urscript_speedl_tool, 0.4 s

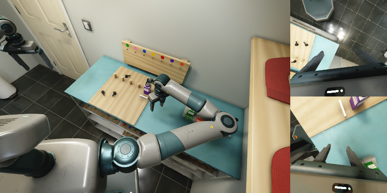R 110 771 444, 1 100 -1, 87 0 50, 68. L -635 587 602, 0 100 0, -99 0 -11, 128. Base. Camera 894, 3 82 57, 100 -4 0

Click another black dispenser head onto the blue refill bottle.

speedl(in_tool([0.240, -0.152, 0.051, 0.01, 0.00, -0.65]), a=5) # right
rq_move(120) # right
speedl(in_tool([0.000, 0.001, 0.000, 0.00, 0.00, 0.00]), a=5) # left
rq_move(0) # left
set_base([0.000, 0.000, 0.000])
